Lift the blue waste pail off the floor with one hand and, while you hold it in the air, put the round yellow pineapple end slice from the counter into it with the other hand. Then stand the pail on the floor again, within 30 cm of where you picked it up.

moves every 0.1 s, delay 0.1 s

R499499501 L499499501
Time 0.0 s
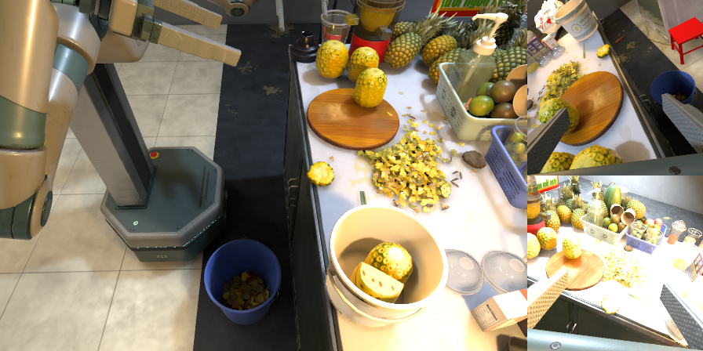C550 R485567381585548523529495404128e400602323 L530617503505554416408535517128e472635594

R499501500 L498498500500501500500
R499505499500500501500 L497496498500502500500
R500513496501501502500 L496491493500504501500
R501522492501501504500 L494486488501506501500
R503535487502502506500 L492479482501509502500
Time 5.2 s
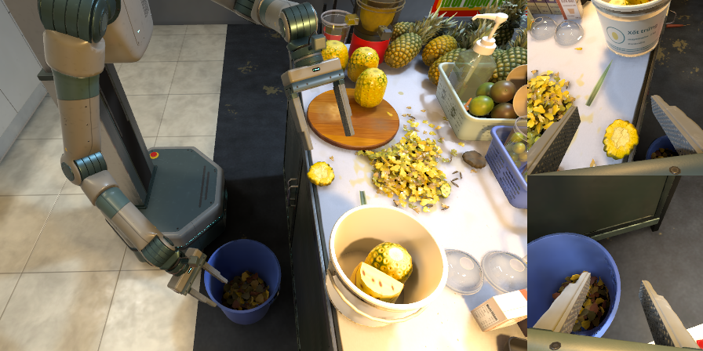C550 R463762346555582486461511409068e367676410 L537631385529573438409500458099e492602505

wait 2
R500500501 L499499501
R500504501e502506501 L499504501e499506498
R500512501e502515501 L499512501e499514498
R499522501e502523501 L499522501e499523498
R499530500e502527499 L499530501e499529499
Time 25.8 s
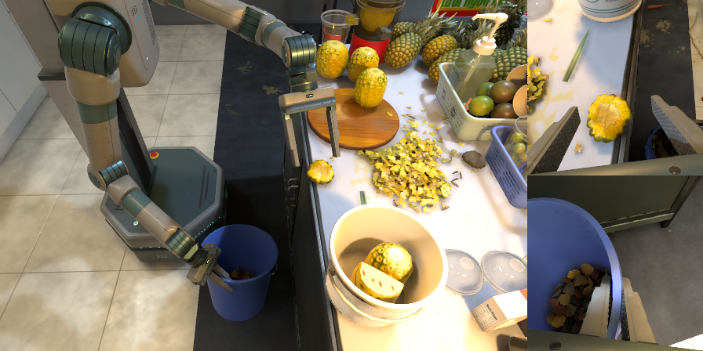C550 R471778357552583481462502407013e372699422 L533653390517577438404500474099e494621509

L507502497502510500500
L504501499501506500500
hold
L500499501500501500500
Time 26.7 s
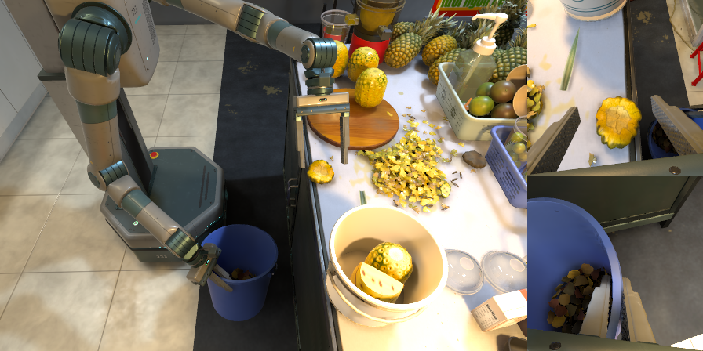C550 R471778357552583481462502407013e372699422 L537654388508579439401500488099e493617503

L499509502
L499514501
L499517501500500500497
L499517501
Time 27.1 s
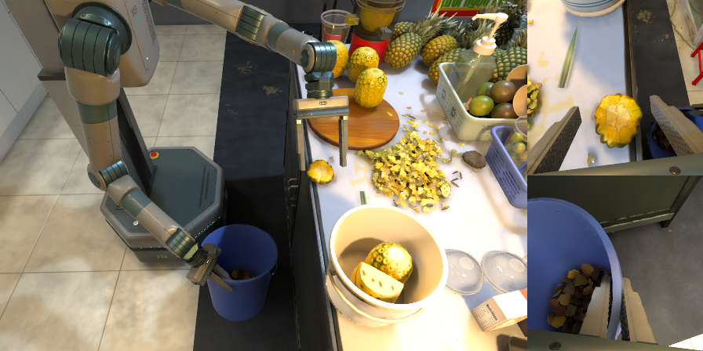C550 R471778357552583481462502407013e372699422 L537658388507579439401500488093e492618504

L499514501499500499497
L499509501
L499505501499500499497
L498501501500500500500
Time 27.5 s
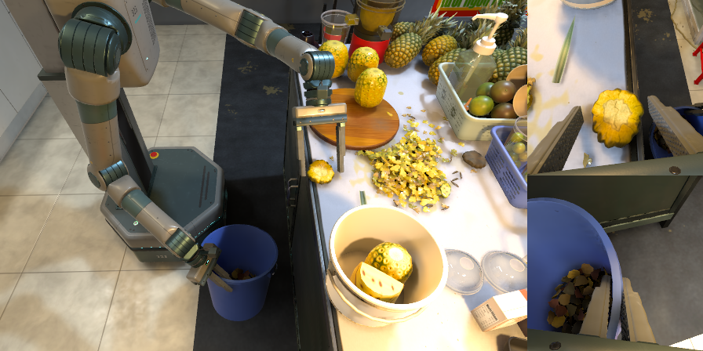C550 R471778357552583481462502407013e372699422 L537662388508578439401500488087e492621504

L498500501500500500497
hold
hold
L499498502
L499498502500500500496
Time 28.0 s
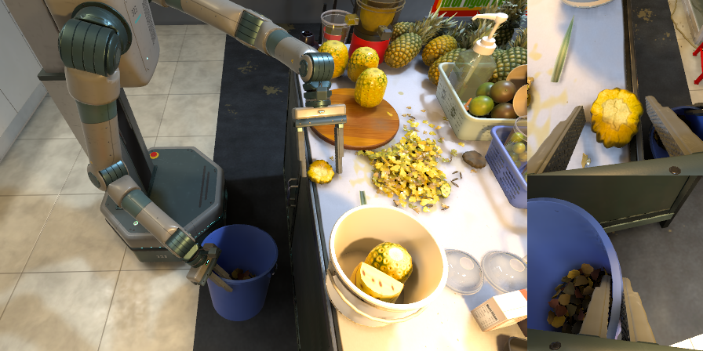C550 R471778357552583481462502407013e372699422 L537663388508579439401500488084e492622504

hold
L499498501500500500496
hold
L499498501500500500496
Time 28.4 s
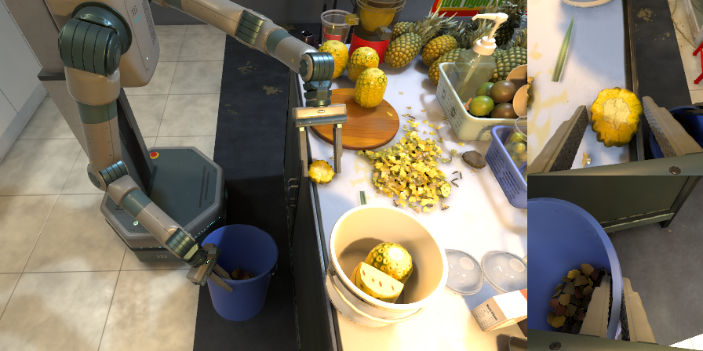C550 R471778357552583481462502407013e372699422 L537663388508579439401500488076e492622504

hold
L499498501500500500496
hold
L498498501500500500496
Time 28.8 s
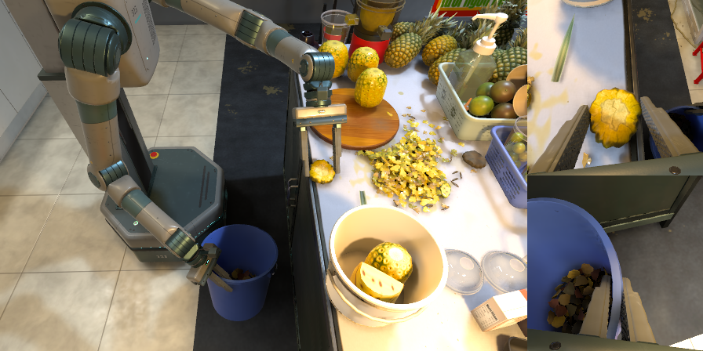C550 R471778357552583481462502407013e372699422 L537663388508579439401500488070e492622504

hold
L498498501500500500496
L499499502500500500505
hold
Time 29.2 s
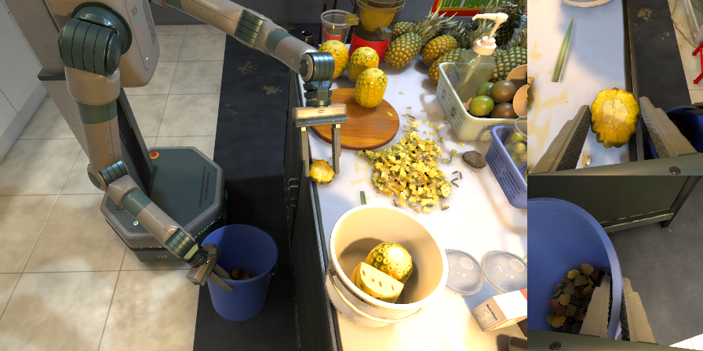C550 R471778357552583481462502407013e372699422 L537663388508579439401500488067e492622504

L499498501500500500505
hold
hold
R499492502
R499487504 L498496501
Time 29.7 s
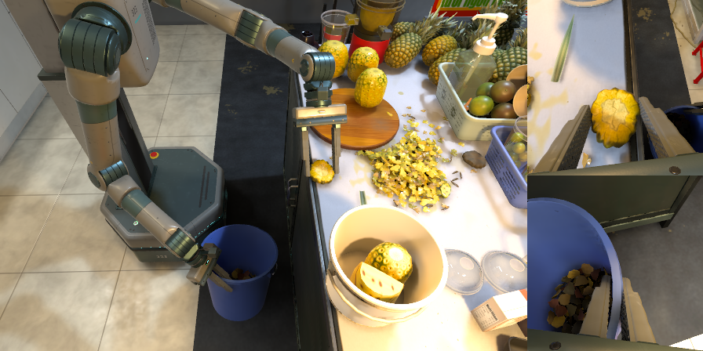C550 R471778357552583481462502407013e372699422 L537663388507579439401500488066e492621503

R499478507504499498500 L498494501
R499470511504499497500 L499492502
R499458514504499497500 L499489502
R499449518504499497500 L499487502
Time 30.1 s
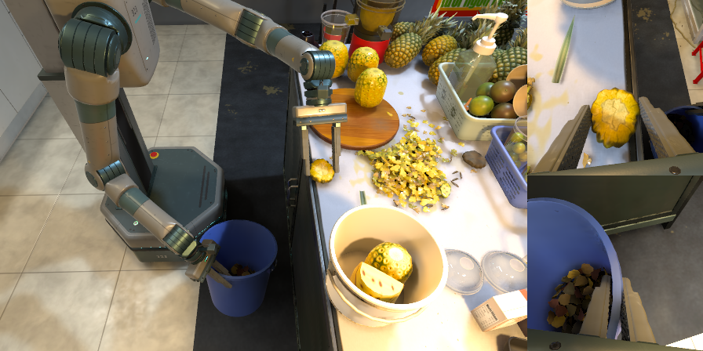C550 R470772359553583483463504407013e370699422 L537662388507579439401500488066e492621503

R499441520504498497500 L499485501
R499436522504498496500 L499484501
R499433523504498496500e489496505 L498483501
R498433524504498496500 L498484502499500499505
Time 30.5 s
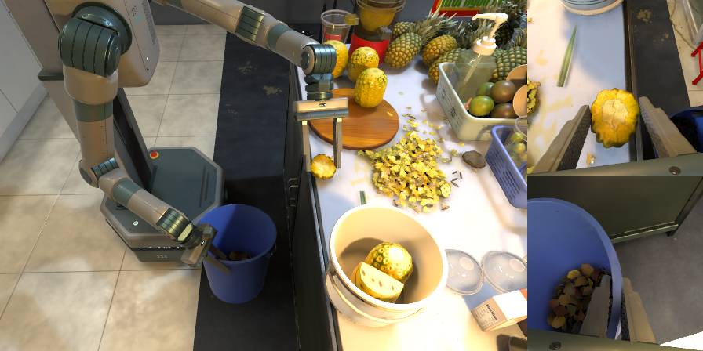C550 R470754365554583486465507406013e366697425 L537657388507579439401500488068e492619504

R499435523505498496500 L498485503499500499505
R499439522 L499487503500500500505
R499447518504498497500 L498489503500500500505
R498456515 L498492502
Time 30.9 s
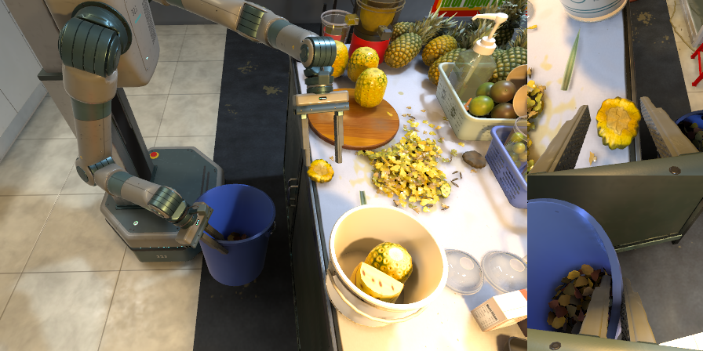C550 R470733372555583490467510406013e363696425 L537653389508579439401500488070e493617504

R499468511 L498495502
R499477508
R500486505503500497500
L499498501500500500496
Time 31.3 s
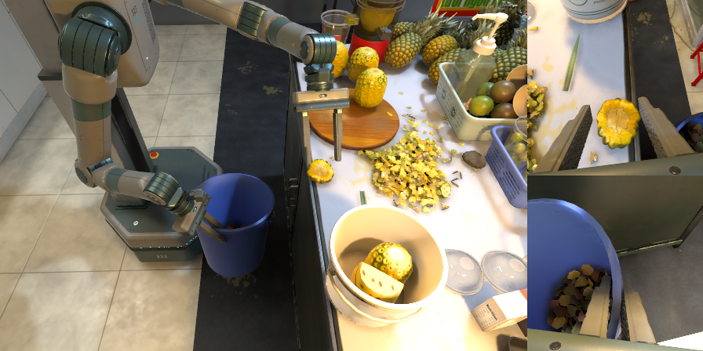C550 R469724375556582490469510406013e363696424 L537652389508579439401500488065e493616505

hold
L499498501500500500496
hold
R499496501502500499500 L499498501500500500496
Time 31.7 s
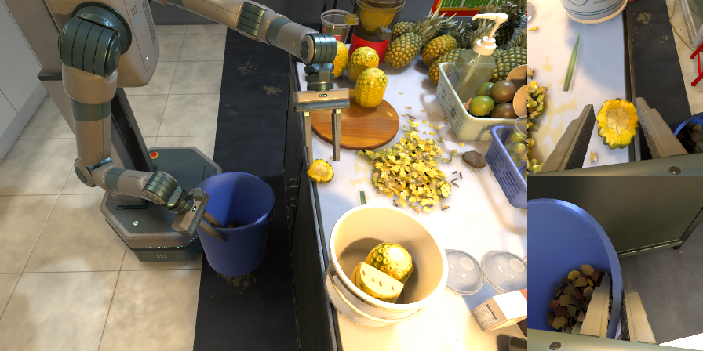C550 R469723376557582491469511406013e363696424 L537652389508579439401500488057e493615505

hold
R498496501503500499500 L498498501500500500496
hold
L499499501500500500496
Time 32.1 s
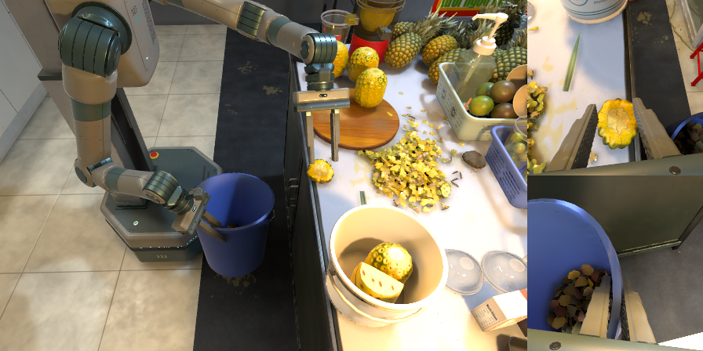C550 R469723375556582490469510406013e363696424 L537652389508579439401500488049e493615504

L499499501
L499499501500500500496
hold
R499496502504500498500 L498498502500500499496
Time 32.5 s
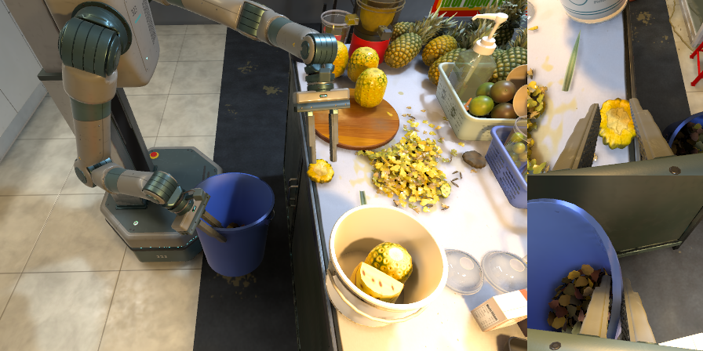C550 R469723375556582490469511406013e363696424 L537652389507579439401500488041e493615504

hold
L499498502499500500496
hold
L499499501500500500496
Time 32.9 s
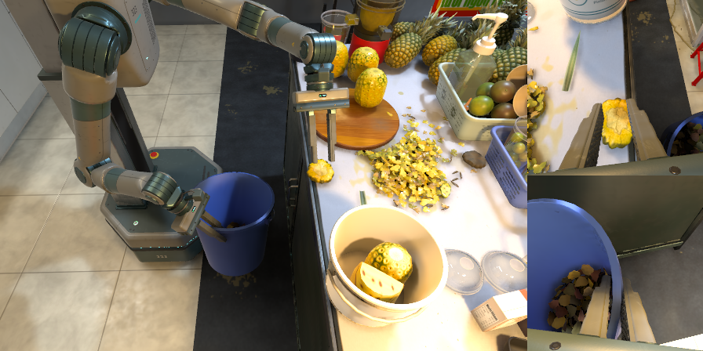C550 R469723375557582491469511406013e362696424 L537652389508579439401500488033e494615505

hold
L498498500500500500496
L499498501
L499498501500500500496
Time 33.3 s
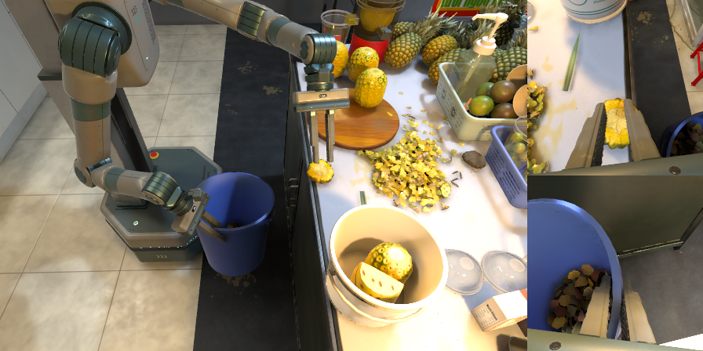C550 R469723375557582491469511406013e362696424 L537652389508579439401500488025e493615504

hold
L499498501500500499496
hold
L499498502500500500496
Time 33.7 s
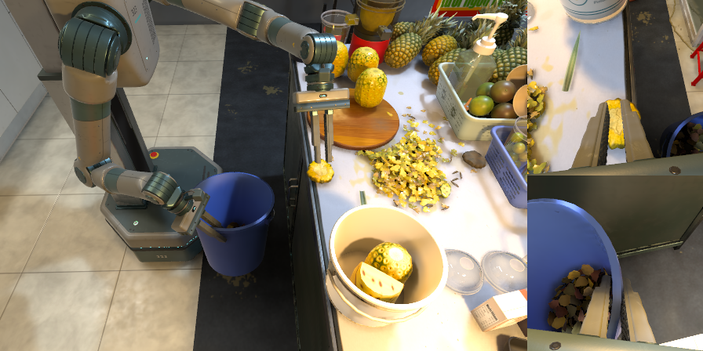C550 R469723375557582491469511406013e362696424 L537652389508579439401500488017e493615504

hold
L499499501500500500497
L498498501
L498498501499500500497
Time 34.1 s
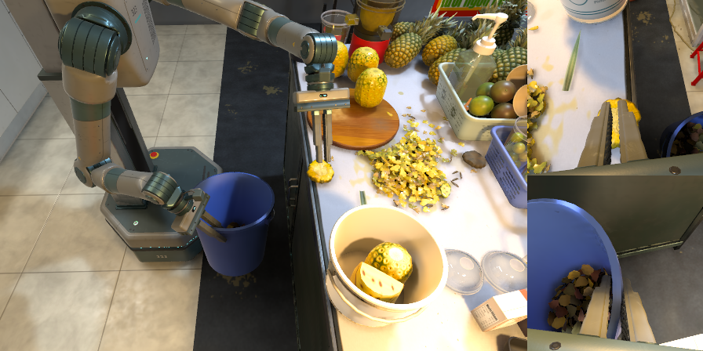C550 R469723375557582491469511406013e362696424 L537652389508579439401500488009e493615504

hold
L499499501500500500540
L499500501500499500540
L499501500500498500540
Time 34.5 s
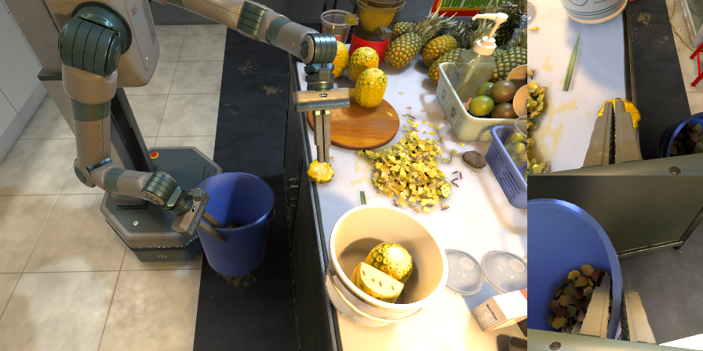C550 R469723375557582491469511406013e362696424 L537652389508579439401500488018e494616505

L499504500500498500540
L499507500500499500540
L499510499500500500540
L499513498500500500523
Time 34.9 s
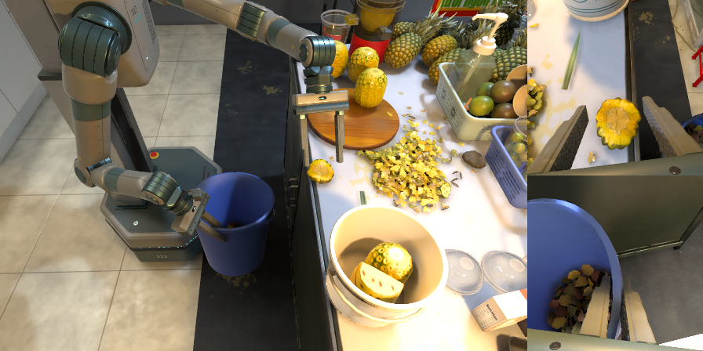C550 R469723375557582491469511406013e362696424 L537654389508579439401500486085e493616504

L499515499
L499516499500500499496
L499515500
L499514500500500500496
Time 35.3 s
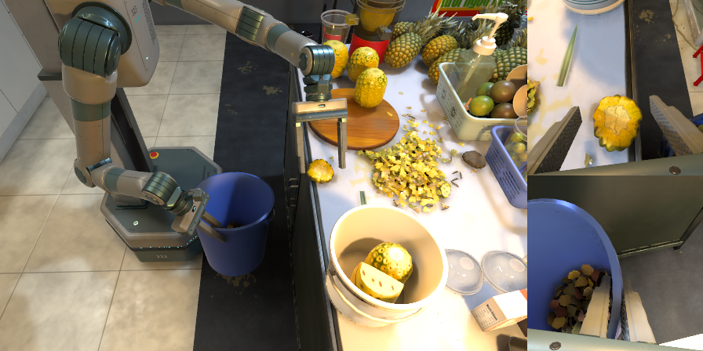C550 R469723375557582491469511406013e362696424 L537659388509579439401500486095e492619504

L499510501
L499506501500500500496
hold
L498500501500500500497
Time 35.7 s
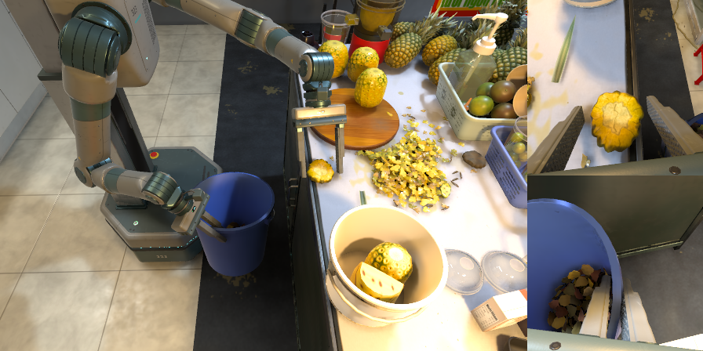C550 R469723375557582491469511406013e362696424 L537663388508579439401500486087e492621503

hold
hold
hold
hold
L499498501499500499497
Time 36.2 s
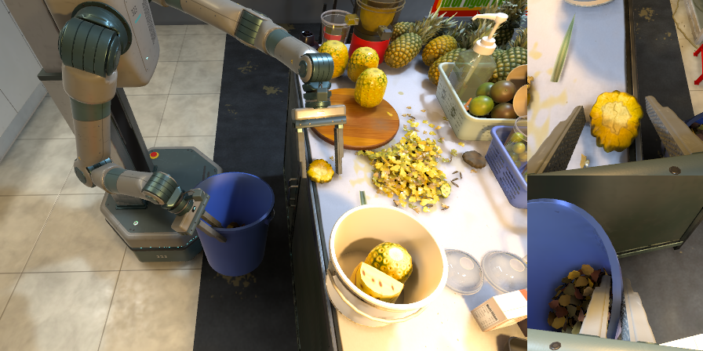C550 R469723375557582491469511406013e362696424 L537663388508579439401500486084e491621503

hold
L499499502500500500497
L499499502500500500500
L499499501500500500497
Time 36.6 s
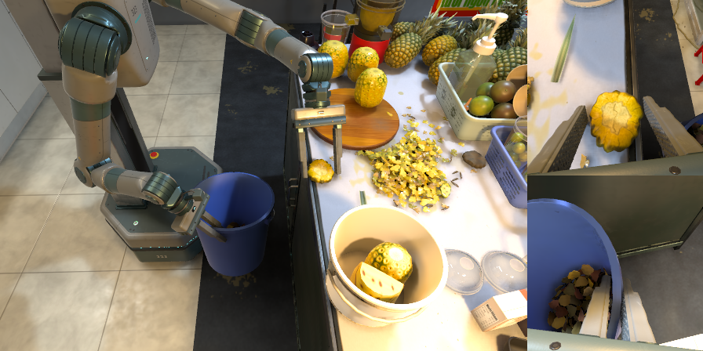C550 R469723375557582491469511406013e362696424 L537663388509579439401500486078e492621504

L499498501
L499498501500500500497
hold
L499498501500500500497
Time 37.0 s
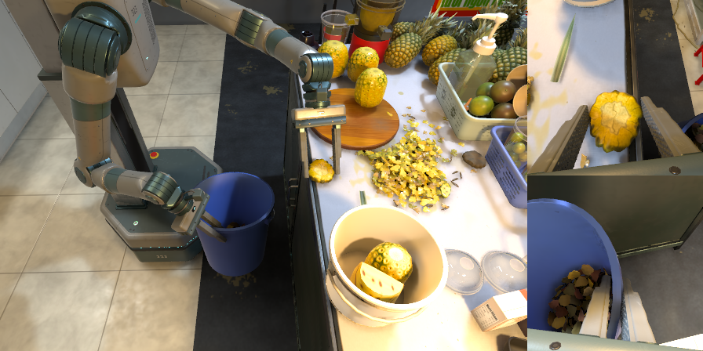C550 R469723375557582491469511406013e362696424 L537663388509579439401500486072e492621503

hold
L499498501500500500497
hold
L498498501500500500497
